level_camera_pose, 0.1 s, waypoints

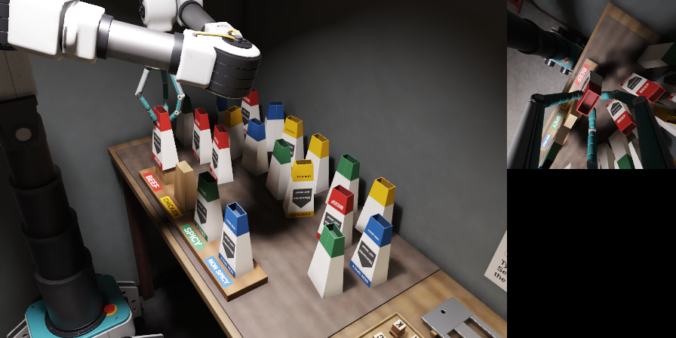R -229 579 1063, -2 100 -2, 85 3 53, 33, tips 0 -25 199, 18 12 199, -18 13 198. Base. Camera 1616, 2 58 82, 100 -3 0
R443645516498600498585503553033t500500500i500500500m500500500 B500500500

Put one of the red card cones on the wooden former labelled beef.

R443657516499600499584501554018t500506499i496495499m503497499
